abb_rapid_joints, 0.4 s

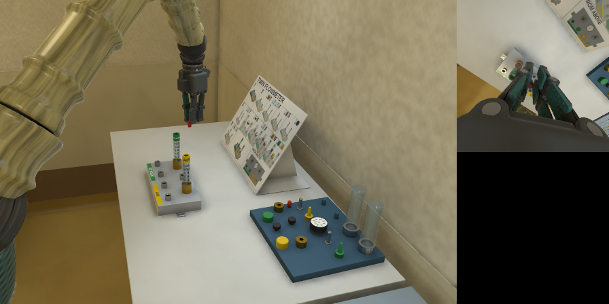R joints 131 -3 27 81 -23 -55 44, 831 40 226, 1 -1 -100, -16 -99 1, 11. Torso joints 691. Base. Camera -102 -822 743, 71 54 -45, 62 -78 3
MoveAbsJ [131.2,-3.0,27.2,81.2,-23.4,-54.8,43.6], vmax, fine, tool0;
g_MoveTo 11.1;
Set_torso [690.9];
Set_base [0.0,0.0,0.0];

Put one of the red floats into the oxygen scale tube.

MoveAbsJ [130.6,-5.2,29.0,80.3,-23.3,-55.0,46.1], vmax, fine, tool0;
g_MoveTo 9.0;
